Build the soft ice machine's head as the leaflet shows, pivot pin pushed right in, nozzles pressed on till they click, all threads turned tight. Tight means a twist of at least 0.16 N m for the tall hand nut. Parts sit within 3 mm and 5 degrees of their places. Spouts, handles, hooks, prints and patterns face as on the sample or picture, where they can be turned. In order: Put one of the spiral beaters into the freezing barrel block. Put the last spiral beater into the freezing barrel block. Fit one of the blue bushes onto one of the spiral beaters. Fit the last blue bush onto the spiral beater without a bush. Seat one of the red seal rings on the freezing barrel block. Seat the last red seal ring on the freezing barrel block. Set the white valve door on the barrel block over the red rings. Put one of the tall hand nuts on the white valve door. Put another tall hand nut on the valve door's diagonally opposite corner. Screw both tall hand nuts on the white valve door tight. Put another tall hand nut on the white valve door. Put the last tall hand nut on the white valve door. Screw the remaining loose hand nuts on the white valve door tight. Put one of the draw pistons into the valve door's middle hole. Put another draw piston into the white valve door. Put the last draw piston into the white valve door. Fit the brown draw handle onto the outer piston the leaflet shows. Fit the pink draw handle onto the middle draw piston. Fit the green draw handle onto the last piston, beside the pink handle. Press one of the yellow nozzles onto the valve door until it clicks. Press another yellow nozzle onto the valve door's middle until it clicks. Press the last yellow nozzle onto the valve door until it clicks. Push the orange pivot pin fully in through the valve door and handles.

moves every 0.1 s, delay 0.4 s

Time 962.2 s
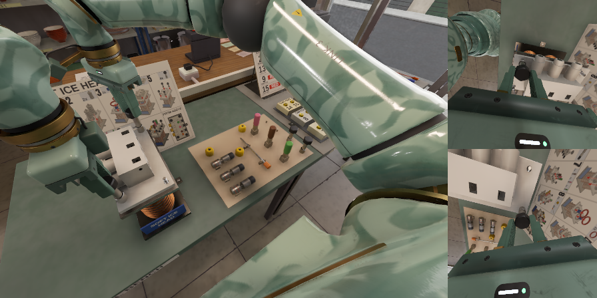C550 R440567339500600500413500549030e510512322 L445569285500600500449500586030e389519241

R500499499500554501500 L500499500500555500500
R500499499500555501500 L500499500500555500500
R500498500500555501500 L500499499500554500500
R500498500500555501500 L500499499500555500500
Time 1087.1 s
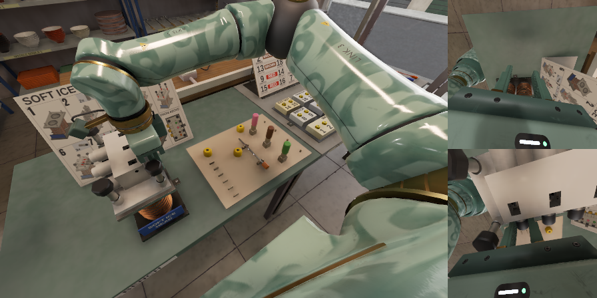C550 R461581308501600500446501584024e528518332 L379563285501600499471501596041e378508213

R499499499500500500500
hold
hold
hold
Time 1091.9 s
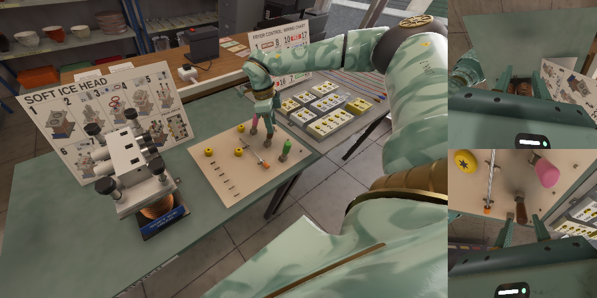C550 R544604360535593487536500593041e581528331 L379563285501600499471501596041e379508213

hold
R500500500500500500460
hold
hold
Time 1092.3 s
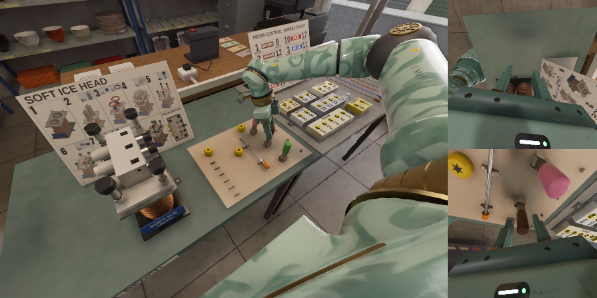C550 R544608361535593487536500593041e580529331 L379563285501600499471501596041e379508213

hold
hold
hold
R501483499
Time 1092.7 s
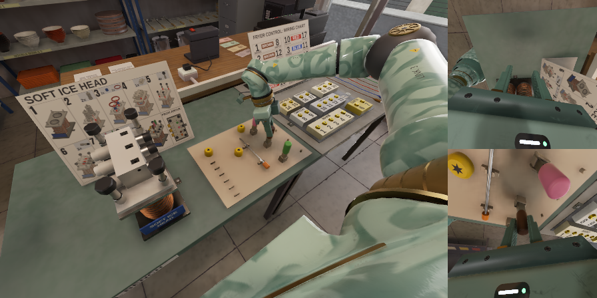C550 R544608361535593487536500593021e580529331 L379563285501600499471501596041e379508213

R498469498500501500500
R485467489500507500500
R472471479500513500500
R466473475500516500500
R465474475499516500500
R465473475499516500500
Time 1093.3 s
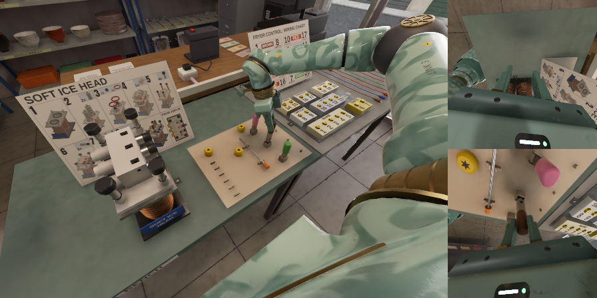C550 R542599360534593486538500593021e581526330 L379563285501600499471501596041e378508213

R465473475500517500500
R465474475500517500500
R465474475499516500500
R465474475499516500500
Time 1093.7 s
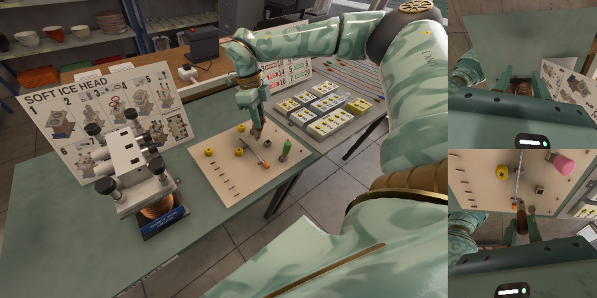C550 R525586348530593478561500579021e574521332 L379563285501600499471501596041e379508213

R465474476500516500500
R465474476500516501500
R465474476500516501500
R466474476500516500500
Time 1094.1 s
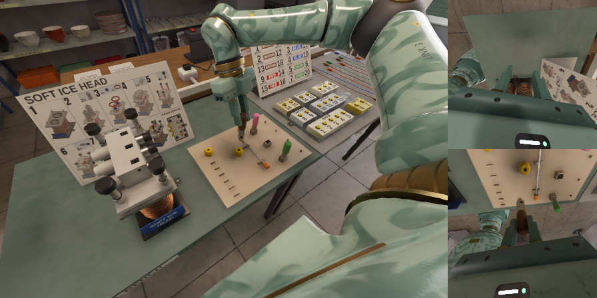C550 R509574337523593471579499561021e566518334 L379563285501600499471501596041e379508213

R465474475499516500500
R464473475499516500500
R465474476500516500500
R465475477500515501500e474491497
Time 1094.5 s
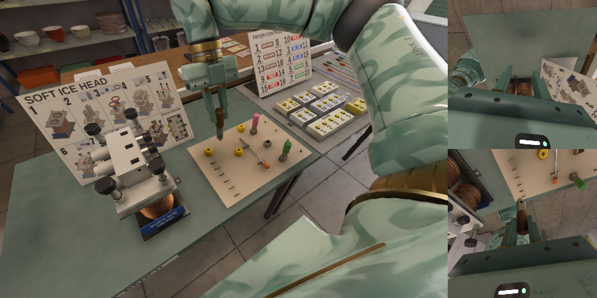C550 R495564328516593467590500543021e559517335 L379563285501600499471501596041e379508213

R464476476500514501500
R463479475500515501500
R463485475500516501500
R464495476500517501500
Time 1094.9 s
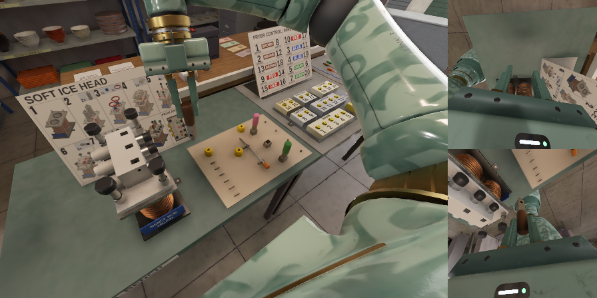C550 R479552317508593464598499520021e547514334 L379563285501600499471501596041e379508213

R466503478500516500500
R472506483500513500500
R480507488500509501500
R490504493
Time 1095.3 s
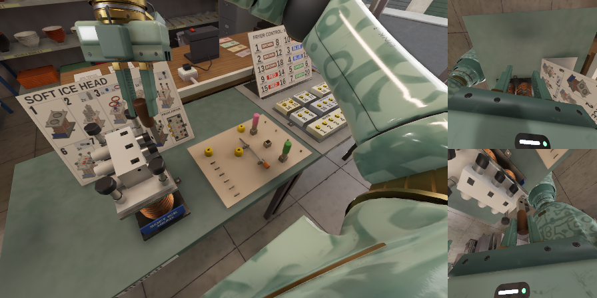C550 R461545305498593463600500493021e531512331 L379563285501600499471501596041e379508213

hold
R501500500
hold
hold
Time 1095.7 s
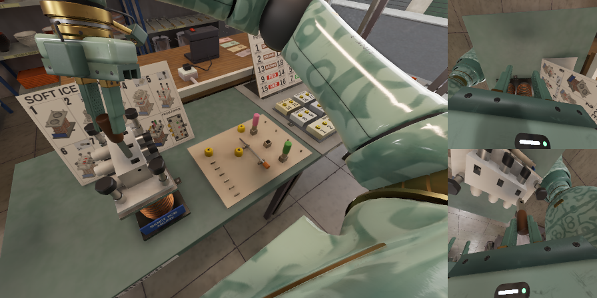C550 R451547300493593463598500480021e525514330 L379563285501600499471501596041e379508213

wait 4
R502500499500495500500
R502500499500490500500
R502499499500486500500
R502499500500483500500
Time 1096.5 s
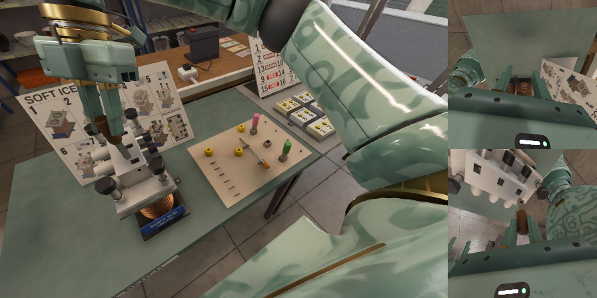C550 R451547300492593463598500480021e524515330 L379563285501600499471501596041e379508213

R502500500500482500500
R502500500500482500500
R502500499501483500500
R502499500501483500500
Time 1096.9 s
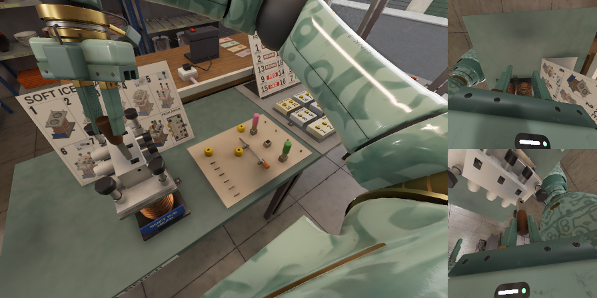C550 R452547300497593462600500493021e523513329 L379563285501600499471501596041e379508213

R502500500500482500500
R502500500500482500500
R502500500500482500500
R502499501500482500500
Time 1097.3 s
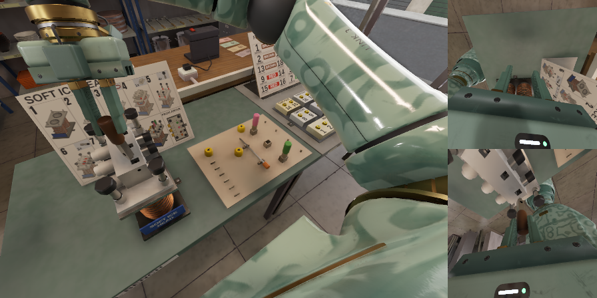C550 R453547300509593464597500524021e518509325 L379563285501600499471501596041e379508213

R502499501500482500500
R502500500500482500500
R501500500500482500500
R501500501500482500500
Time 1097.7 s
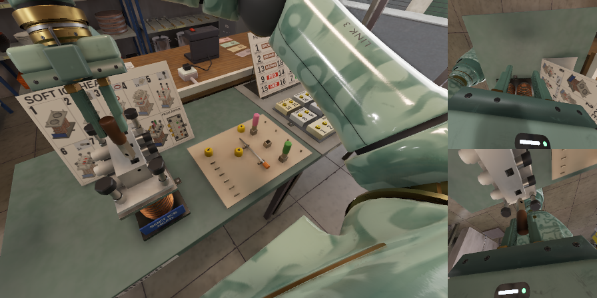C550 R453547300517593467588500547021e515506322 L379563285501600499471501596041e379508213

R502499501501482500500
R502499501501482500500
R502499501500482500500
R501500501500483500500
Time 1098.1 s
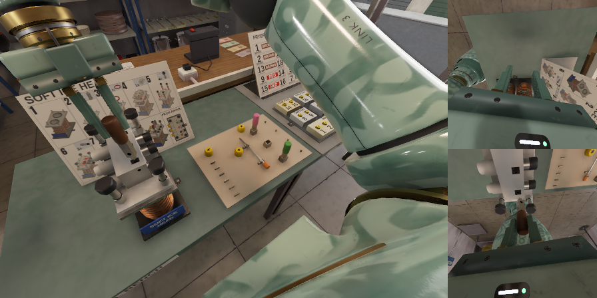C550 R454548300526593473572500570021e511503318 L379563285501600499471501596041e379508213

R501500500500487500500
R501500500500491500500
R501499500500495500500
hold
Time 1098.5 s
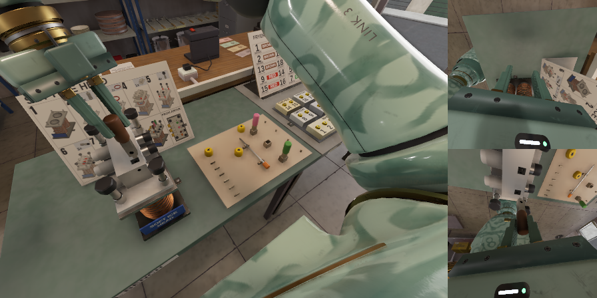C550 R454548301533593483547500588021e508499313 L379563285501600499471501596041e379508213

hold
hold
R499501500
R498503500
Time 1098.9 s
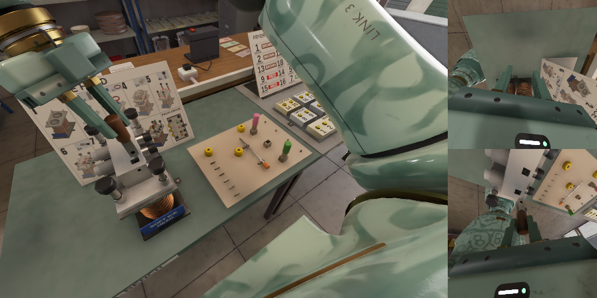C550 R455548301535593487536500593021e508498312 L379563285501600499471501596041e379508213

R497504500
R497504500
R497504501499500501500
R497504501
R498503500
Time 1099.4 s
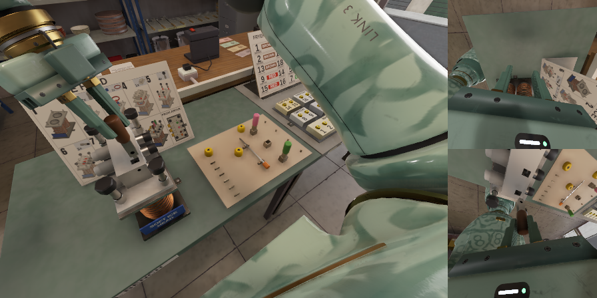C550 R454548301535593487536500593021e507498312 L379563285501600499471501596041e379508213

R498504500
R499505500
R501505499
R501505499
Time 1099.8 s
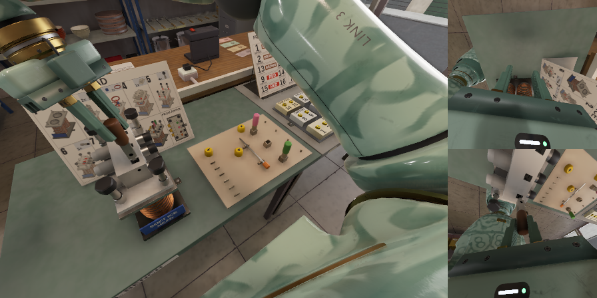C550 R452550302534593486536501593021e506500312 L379563285501600499471501596041e379508213

R500505500
R500504500
R501504499
R501505499
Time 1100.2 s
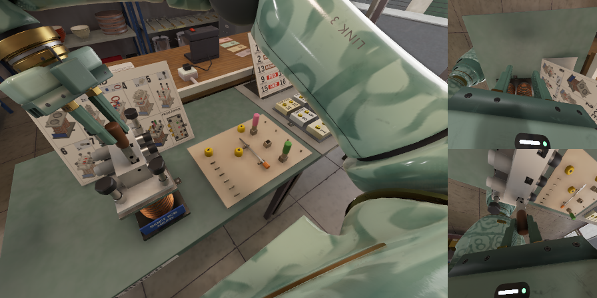C550 R452553302534593486536501593021e505501313 L379563285501600499471501596041e379508213

R500505500
R500505500
R500505499
R500505499
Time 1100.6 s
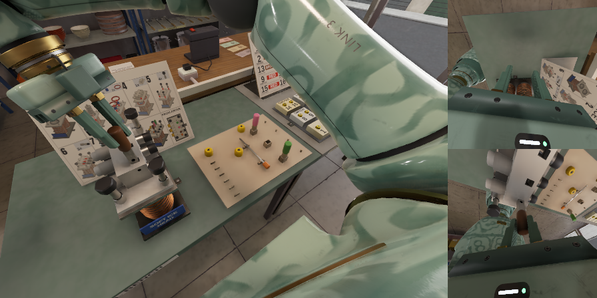C550 R452555302534593486536501593021e505502314 L379563285501600499471501596041e379508213

R500505499
R500505499
R500505499
R500504500
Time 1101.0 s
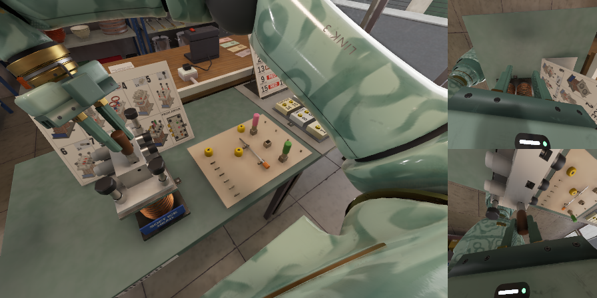C550 R452558302534593486536501593021e505504314 L379563285501600499471501596041e379508213

R500499499
hold
hold
hold
